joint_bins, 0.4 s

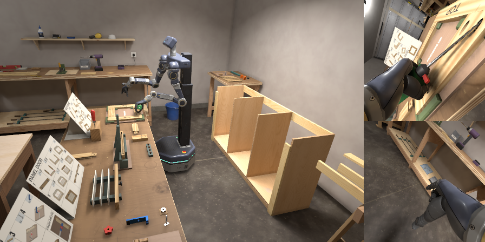R joints 54 37 -67 87 -4 -84 72, 540 -364 40, 10 -2 -100, 53 -84 7, 72, tips 15 -12 123, 15 105 124, 6 43 74, -10 40 66, -21 39 60. L joints -9 -14 6 118 -13 -50 -10, 442 232 48, 29 32 -90, -95 22 -23, 0, tips 16 -36 120, 21 -50 122, 5 -43 120, -12 -46 120, -30 -56 110. Torso joints 570. Base. Camera 599 2334 924, -26 -87 -42, -96 27 3

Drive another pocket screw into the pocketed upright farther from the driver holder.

128 128 128 128 128 127 128 191 128 128 128 128 128 128 128 128 128 128 128 128 128 128 128 136 131 160 139 176 120 80 0 128 128 128 128 128 128 128 128 128 128 128 128 128 128 128 128 128 128 128
